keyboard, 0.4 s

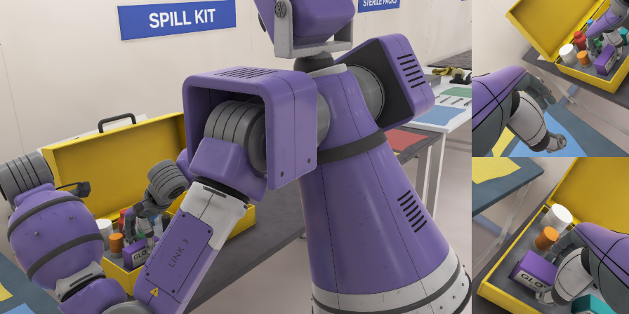R -248 565 936, -1 100 1, -74 -1 67, 40, tips 15 19 125, 24 74 125, 6 74 125, -10 40 66. L -355 446 724, 0 100 0, 38 0 -93, 50, tips 15 -14 124, 24 -79 125, 6 -80 125, -10 -40 66. Base. Camera 649, -1 35 94, 100 4 0

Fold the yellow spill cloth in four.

R> d4 r40 s1 q1 z3 thumb 0 -2 0 index 0 2 0 middle 0 2 0 L> x1
